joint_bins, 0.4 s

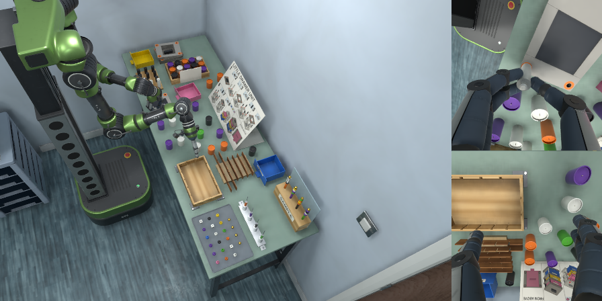R joints 14 2 111 -37 -97 -119, 458 -385 179, 0 0 -100, -9 100 0, 126, tips 0 -75 146, 12 74 147, -12 74 147. L joints -48 -3 102 -35 -85 -113, 379 -29 86, -5 -1 -100, 94 34 -5, 9, tips 0 12 144, 12 -14 146, -12 -13 146. Torso joints 732. Base. Camera 140 -1304 1669, 27 46 -84, 91 -40 7

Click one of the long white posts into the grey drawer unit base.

128 129 126 128 128 128 255 128 128 128 128 128 128 128 128 128 129 129 119 128 135 132 0 128 127 127 128 127 129 128 128 128 128 128 128 128
